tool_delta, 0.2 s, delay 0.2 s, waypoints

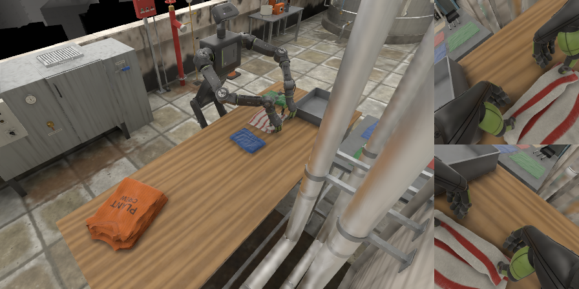R 357 1072 1305, -12 95 28, 77 27 -57, 31, tips 15 25 124, 21 70 125, 4 71 125, -12 72 122, -28 73 109. L 458 1070 1426, -29 95 12, -56 -27 78, 31, tips 15 -25 124, 21 -70 125, 4 -71 125, -12 -72 121, -28 -74 109. Base. Camera 1113, -3 68 73, 100 4 0

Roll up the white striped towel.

R497508507503500500494t499501500i500498500m500496501r500497500l500498500 L498494508495501500496t500499500i500502500m500503500r500502500l500503500 B500500500
